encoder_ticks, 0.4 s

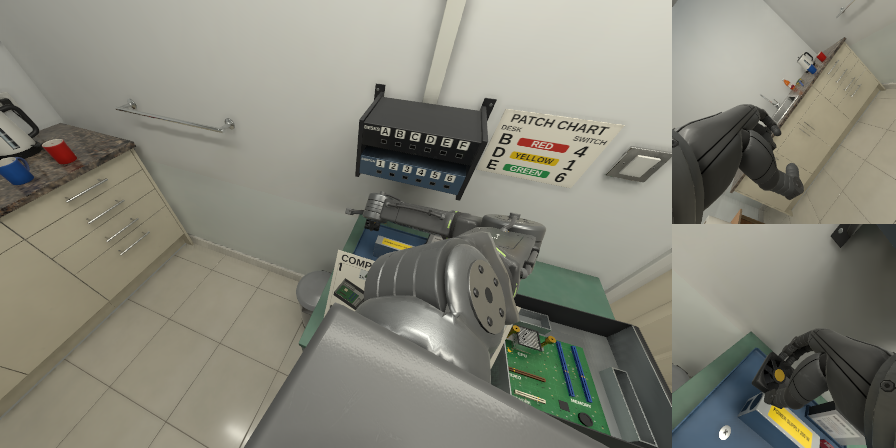R joints -47 55 31 99 18 -61 86, 285 -652 168, 5 -10 -99, 22 -97 10, 44, tips 12 10 105, 19 67 105, 5 67 105, -9 36 47, -18 35 43. L joints 13 54 -8 127 29 -65 27, 536 300 375, 41 8 -91, -91 15 -40, 28, tips 13 -11 91, 13 -67 92, 5 -36 62, -8 -34 55, -18 -33 50. Torso joints 920. Base. Head -60 46. Camera 102 -71 771, 34 -61 -72, -87 -50 1
1513,2674,2398,3171,2251,1350,3025,44,12,10,105,19,67,105,5,67,105,-9,36,47,-18,35,43,2194,2658,1960,3491,2383,1313,2352,28,13,-11,91,13,-67,92,5,-36,62,-8,-34,55,-18,-33,50,920,0,0,2048,1363,2569

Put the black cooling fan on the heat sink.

1514,2674,2398,3171,2250,1350,3026,29,15,48,93,18,46,100,4,47,99,-9,36,47,-18,35,42,2194,2658,1960,3490,2383,1313,2351,29,13,-11,91,13,-67,92,5,-36,62,-8,-34,55,-18,-33,50,920,-90,7,1978,1364,2569
